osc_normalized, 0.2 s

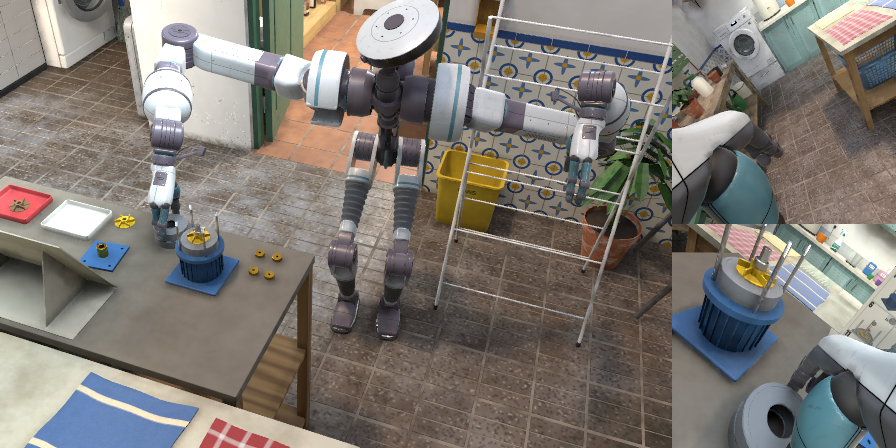R 582 -552 53, 0 0 -100, 100 1 0, 61, tips 21 2 153, 21 112 155, 9 54 90. L 416 527 258, 0 0 -100, -100 0 0, 119, tips 21 14 152, 30 -130 154, 6 -130 154. Base. Camera 1956 128 1253, -77 -11 -63, -17 98 4

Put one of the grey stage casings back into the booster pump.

[0.000, 0.000, 0.031, 0.000, 0.000, 0.000, 0.23, 0.000, 0.012, 0.001, 0.000, -0.009, 0.001, 0.000, 0.004, -0.016, 0.000, 0.000, 0.000, 0.000, 0.000, 0.000, -1.00, 0.000, 0.000, 0.000, 0.000, 0.000, 0.000, 0.000, 0.000, 0.000, 0.000, 0.000, 0.000]
